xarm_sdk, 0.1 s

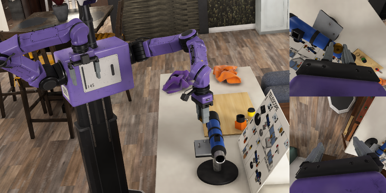R 333 -133 452, 0 0 -100, 0 100 0, 94. L 602 253 240, -1 1 -100, -100 8 1, 28. Base. Camera 1837 -562 1064, -82 37 -43, 46 88 -12
right.set_servo_cartesian([333.2, -132.6, 451.9, -180.0, 0.1, -179.9])
right.set_gripper_position(850)
left.set_servo_cartesian([602.0, 253.2, 240.1, 179.6, 0.6, -94.4])
left.set_gripper_position(256)
base.move(0.0, 0.0, 0.0)

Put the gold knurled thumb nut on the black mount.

right.set_servo_cartesian([333.2, -132.6, 451.8, -180.0, 0.0, -179.9])
left.set_servo_cartesian([635.3, 204.6, 199.9, 180.5, 0.3, -85.9])
left.set_gripper_position(3)
